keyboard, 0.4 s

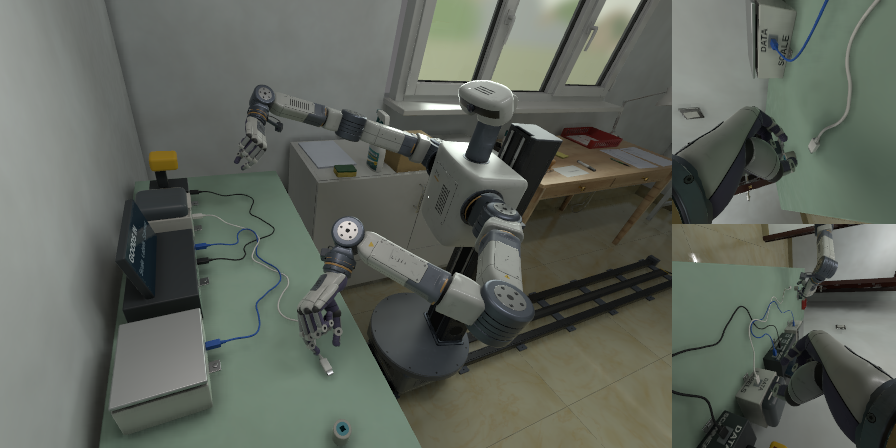R -238 469 927, -56 71 -43, 61 0 -79, 17, tips 15 24 124, 15 69 125, 7 43 74, -10 40 66, -21 40 59. L 45 575 392, 34 71 -62, 88 0 48, 16, tips 15 -25 124, 15 -69 125, 6 -43 74, -10 -41 66, -21 -39 59. Base. Camera 638, 7 58 81, 99 -11 0

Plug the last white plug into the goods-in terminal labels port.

R> x1 L> d1 f5 s1 q1
